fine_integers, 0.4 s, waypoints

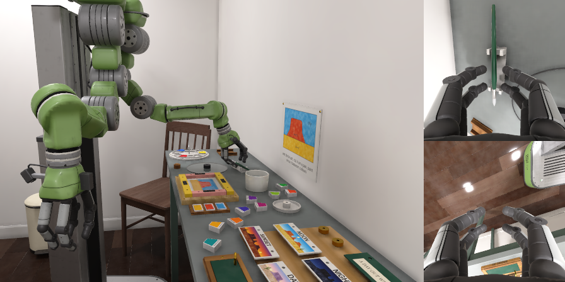R 116 -596 96, 0 0 -100, 18 98 0, 30, tips 18 -23 147, 18 22 146, -18 23 147, -18 -23 147. L 524 193 37, 40 13 -91, -85 -31 -42, 27, tips 19 21 147, 18 -22 147, -18 -21 146, -18 21 147. Base. Camera 381 -1184 413, 2 98 -20, 100 -2 1
11587,-59595,9559,-2802,-31269,-22,2958,1847,-2323,14682,1842,2235,14611,-1842,2255,14677,-1842,-2302,14685,52351,19259,3713,-22618,15966,-3610,2668,1895,2112,14655,1842,-2156,14690,-1842,-2102,14645,-1842,2069,14656,0,0,0

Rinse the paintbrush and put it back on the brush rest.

11540,-59584,9589,-2801,-31275,-30,2931,1847,-2320,14686,1842,2232,14620,-1842,2221,14610,-1842,-2256,14621,51647,19035,10624,-22609,15957,-3611,2630,1899,2125,14655,1842,-2111,14706,-1842,-2132,14641,-1842,2067,14653,0,0,1
